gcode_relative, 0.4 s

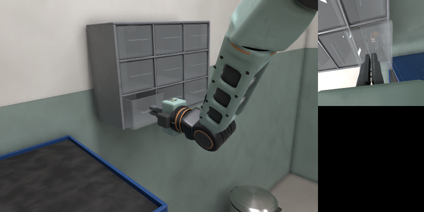R 208 -750 1057, 0 -100 0, 0 0 -100, 2. Camera 632 -204 1273, -62 -73 -29, -75 66 -4

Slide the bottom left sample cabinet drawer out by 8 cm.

G91 G1 X-0.3 Y22.8 Z0.0 A0.0 B0.0 C0.0 S0.0
